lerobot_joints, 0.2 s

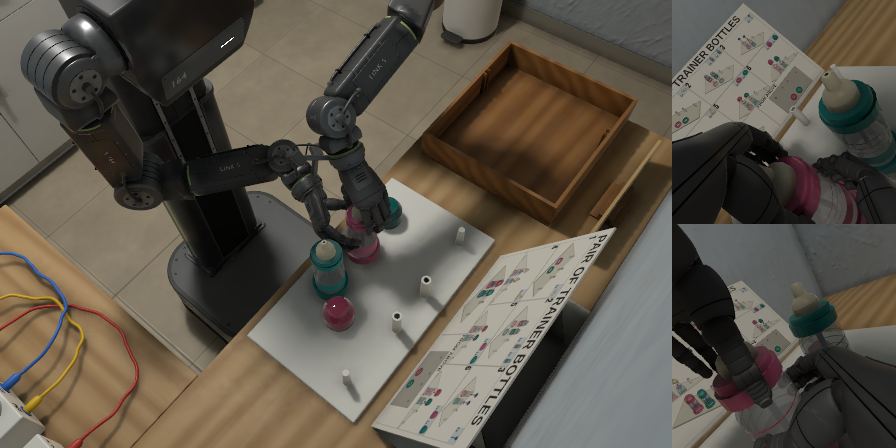R joints -4 2 -48 100 -71 -63 152, 462 7 85, 84 41 -34, 44 -90 0, 51, tips 13 7 104, 18 70 105, 4 71 105, -11 69 103, -23 66 91. L joints 85 27 -110 116 37 -67 90, 467 8 134, 0 0 -100, -96 28 0, 60, tips 13 -2 105, 18 -74 105, 3 -76 105, -11 -76 102, -23 -77 91. Torso joints 800. Base. Camera 863 -430 1074, -38 36 -85, 76 65 -6
{"right_j1.pos": -4.0, "right_j2.pos": 1.6, "right_j3.pos": -47.6, "right_j4.pos": 100.2, "right_j5.pos": -70.7, "right_j6.pos": -63.5, "right_j7.pos": 152.1, "right_grip.pos": 63, "right_thumb_x.pos": 12.7, "right_thumb_y.pos": 7.0, "right_thumb_z.pos": 104.3, "right_index_x.pos": 18.3, "right_index_y.pos": 69.9, "right_index_z.pos": 105.2, "right_middle_x.pos": 3.8, "right_middle_y.pos": 70.9, "right_middle_z.pos": 105.4, "right_ring_x.pos": -10.6, "right_ring_y.pos": 69.3, "right_ring_z.pos": 102.6, "right_little_x.pos": -23.2, "right_little_y.pos": 66.2, "right_little_z.pos": 91.4, "left_j1.pos": 85.0, "left_j2.pos": 26.8, "left_j3.pos": -109.6, "left_j4.pos": 115.5, "left_j5.pos": 36.5, "left_j6.pos": -67.3, "left_j7.pos": 89.5, "left_grip.pos": 74, "left_thumb_x.pos": 12.8, "left_thumb_y.pos": -2.5, "left_thumb_z.pos": 104.6, "left_index_x.pos": 17.7, "left_index_y.pos": -73.8, "left_index_z.pos": 105.2, "left_middle_x.pos": 3.2, "left_middle_y.pos": -75.7, "left_middle_z.pos": 105.4, "left_ring_x.pos": -10.7, "left_ring_y.pos": -75.9, "left_ring_z.pos": 102.0, "left_little_x.pos": -23.4, "left_little_y.pos": -77.0, "left_little_z.pos": 91.0, "t1.pos": 799.7, "forward.pos": 0.0, "left.pos": 0.0, "turn_left.pos": 0.0}

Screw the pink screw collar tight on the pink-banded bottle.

{"right_j1.pos": -3.9, "right_j2.pos": 1.6, "right_j3.pos": -47.6, "right_j4.pos": 100.1, "right_j5.pos": -70.7, "right_j6.pos": -63.4, "right_j7.pos": 152.2, "right_grip.pos": 44, "right_thumb_x.pos": 16.2, "right_thumb_y.pos": 48.0, "right_thumb_z.pos": 92.3, "right_index_x.pos": 17.5, "right_index_y.pos": 46.6, "right_index_z.pos": 100.3, "right_middle_x.pos": 4.1, "right_middle_y.pos": 57.8, "right_middle_z.pos": 103.2, "right_ring_x.pos": -10.3, "right_ring_y.pos": 63.5, "right_ring_z.pos": 102.0, "right_little_x.pos": -23.2, "right_little_y.pos": 66.2, "right_little_z.pos": 91.3, "left_j1.pos": 85.0, "left_j2.pos": 26.8, "left_j3.pos": -109.6, "left_j4.pos": 115.5, "left_j5.pos": 36.6, "left_j6.pos": -67.3, "left_j7.pos": 89.5, "left_grip.pos": 63, "left_thumb_x.pos": 12.6, "left_thumb_y.pos": -5.7, "left_thumb_z.pos": 104.6, "left_index_x.pos": 17.7, "left_index_y.pos": -67.8, "left_index_z.pos": 105.1, "left_middle_x.pos": 3.2, "left_middle_y.pos": -70.7, "left_middle_z.pos": 105.4, "left_ring_x.pos": -10.7, "left_ring_y.pos": -70.8, "left_ring_z.pos": 102.0, "left_little_x.pos": -23.4, "left_little_y.pos": -71.7, "left_little_z.pos": 91.4, "t1.pos": 799.7, "forward.pos": 0.0, "left.pos": -0.1, "turn_left.pos": 0.0}
